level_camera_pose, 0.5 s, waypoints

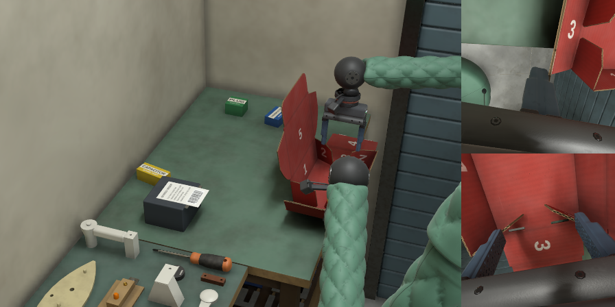R 310 1016 1596, -5 99 -13, -93 0 36, 88. L 251 1017 1263, 0 90 44, 40 -40 82, 0. Camera 1902, 0 55 84, 100 0 0
R578754649495599487407500536088 L563754566500590544540460582000

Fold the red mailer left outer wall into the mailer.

R578757649493599488407498537067 L570746585508581558540444573068
